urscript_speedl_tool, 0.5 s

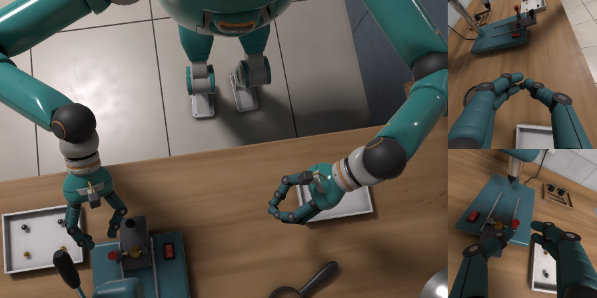R -229 835 -6, 8 58 -81, -88 -34 -32, 27, tips 0 -23 145, 12 22 147, -12 22 146. L 124 846 50, -71 63 -32, -14 32 94, 3, tips 0 11 146, 12 -6 146, -12 -11 147. Camera 960, 2 98 20, 100 -2 0

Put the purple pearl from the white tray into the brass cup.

speedl(in_tool([0.000, 0.000, 0.000, 0.00, 0.00, 0.00]), a=5) # right
rq_move(200) # right
set_thumb([0.000, 0.000, 0.000]) # right
set_index([0.000, 0.000, 0.000]) # right
set_middle([0.000, 0.000, 0.000]) # right
speedl(in_tool([0.154, -0.027, 0.174, 0.04, 0.06, 0.00]), a=5) # left
rq_move(255) # left
set_thumb([0.000, 0.000, 0.000]) # left
set_index([0.000, 0.000, 0.000]) # left
set_middle([0.000, 0.000, 0.000]) # left
